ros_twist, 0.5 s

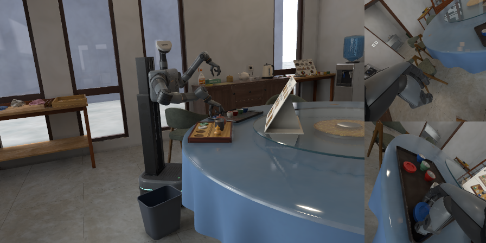R 484 -114 781, 1 0 -100, 95 30 1, 53, tips 17 10 124, 26 79 125, 6 79 125, -13 40 66. L 375 554 1046, -1 0 -100, -99 -11 1, 22, tips 17 -28 123, 25 -66 125, 6 -66 124, -13 -40 67. Base. Camera 820 -2041 1212, -29 93 -23, 96 29 -7

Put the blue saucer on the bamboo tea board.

right_twist: {linear: {x: -0.002, y: -0.012, z: 0.064}, angular: {x: 0.00, y: 0.00, z: -0.05}}
right_gripper: {position: 0.034}
right_thumb: {thumb_x: 0.002, thumb_y: 0.016, thumb_z: -0.002}
right_index: {index_x: -0.002, index_y: -0.012, index_z: 0.000}
right_middle: {middle_x: 0.000, middle_y: -0.012, middle_z: -0.001}
right_ring: {ring_x: 0.000, ring_y: 0.000, ring_z: -0.008}
left_twist: {linear: {x: 0.000, y: 0.000, z: 0.000}, angular: {x: 0.00, y: 0.00, z: 0.00}}
left_gripper: {position: 0.022}
left_thumb: {thumb_x: 0.000, thumb_y: 0.000, thumb_z: 0.000}
left_index: {index_x: 0.000, index_y: 0.000, index_z: 0.000}
left_middle: {middle_x: 0.000, middle_y: 0.000, middle_z: 0.000}
left_ring: {ring_x: 0.000, ring_y: 0.000, ring_z: 0.000}
cmd_vel: {linear: {x: 0.000, y: 0.000}, angular: {z: 0.000}}
